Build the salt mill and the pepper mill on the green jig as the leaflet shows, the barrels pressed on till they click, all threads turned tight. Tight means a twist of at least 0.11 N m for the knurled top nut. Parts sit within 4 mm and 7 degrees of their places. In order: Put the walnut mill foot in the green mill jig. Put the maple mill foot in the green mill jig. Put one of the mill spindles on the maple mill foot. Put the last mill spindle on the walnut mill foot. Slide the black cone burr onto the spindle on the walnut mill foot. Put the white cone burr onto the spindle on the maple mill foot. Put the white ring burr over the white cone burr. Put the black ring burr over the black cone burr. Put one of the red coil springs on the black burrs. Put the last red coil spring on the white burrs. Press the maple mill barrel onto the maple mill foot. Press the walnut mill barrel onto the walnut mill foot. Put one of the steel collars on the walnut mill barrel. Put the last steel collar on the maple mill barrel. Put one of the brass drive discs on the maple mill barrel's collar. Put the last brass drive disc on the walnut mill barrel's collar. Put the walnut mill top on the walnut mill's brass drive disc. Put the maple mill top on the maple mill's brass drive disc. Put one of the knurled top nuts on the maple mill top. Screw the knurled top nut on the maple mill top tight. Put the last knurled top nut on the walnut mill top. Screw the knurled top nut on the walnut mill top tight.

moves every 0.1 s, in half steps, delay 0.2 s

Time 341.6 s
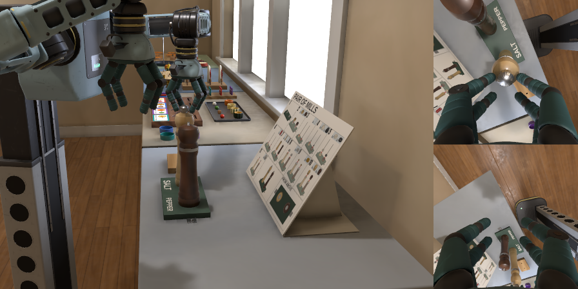C518 R460549468500600500405500532048t518468631i519532631m481532631r481468631e397524437 L479573564500600500404500527032t518525631i519476631m481476631r481524631e482521641

L477498492500356500500
L480500489500356500500
L482500485500356500500
L487500483500356500500
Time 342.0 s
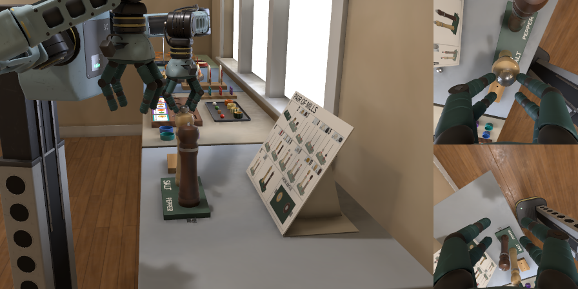C518 R460549468500600500405500532048t518468631i519532631m481532631r481468631e397524437 L476572564500600500414500449032t518525631i519476631m481476631r481524631e482519640

L491498482500356500500
L494498481500356500500
L500498481500356500500e503486480
L505500480500356500500e502486475
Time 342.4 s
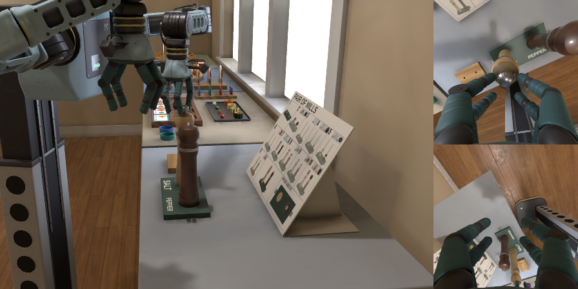C518 R460549468500600500405500532048t518468631i519532631m481532631r481468631e397524437 L474573561500600500478500403032t518525631i519476631m481476631r481524631e483518637

L508500482500356500500e501486477
L512500485500356500500
L515498488500356500500
L515498493500368500500
